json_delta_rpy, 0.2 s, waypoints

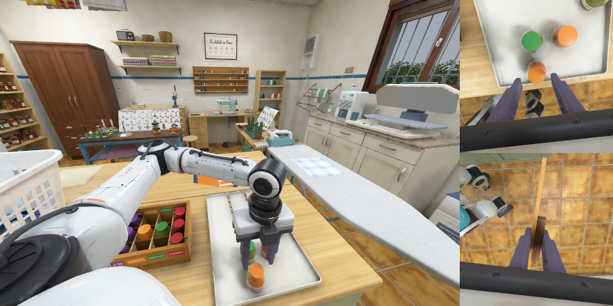R 339 -300 296, 0 -1 -100, 73 -69 0, 19. L 361 194 117, 0 0 -100, 84 -54 0, 58. Base. Head 46 25. Camera 134 66 541, 63 65 -42, 72 -70 0

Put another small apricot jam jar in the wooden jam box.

{"right": {"position": {"x": -0.8, "y": -0.8, "z": -0.1}, "grip": 0.00}, "left": {"position": {"x": 0.5, "y": -1.0, "z": -31.3}, "rotation": {"roll": -0.1, "pitch": 0.0, "yaw": -0.5}}, "head": {"pan": -0.1, "tilt": 0.1}}
